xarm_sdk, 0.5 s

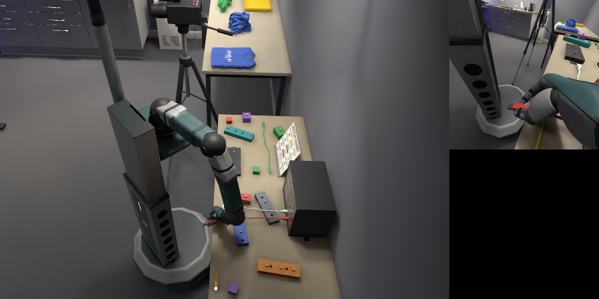R 39 -345 0, -48 21 -85, 59 79 -14, 1, tips 15 35 124, 16 57 125, 7 44 68. Base. Camera -469 -1039 1423, 45 52 -73, 77 -64 2
arm.set_servo_cartesian([39.1, -344.7, -0.2, -170.7, -30.6, 138.3])
arm.set_gripper_position(5)
arm.move_thumb(14.8, 34.6, 123.8)
arm.move_index(16.5, 56.8, 125.2)
arm.move_middle(6.6, 43.5, 68.0)
base.move(0.0, 0.0, 0.0)

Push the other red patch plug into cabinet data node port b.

arm.set_servo_cartesian([64.7, -360.8, 60.3, -163.2, -31.1, 131.9])
arm.set_gripper_position(0)
arm.move_thumb(19.0, 63.7, 110.7)
arm.move_index(21.9, 26.6, 109.4)
arm.move_middle(6.6, 43.6, 63.1)
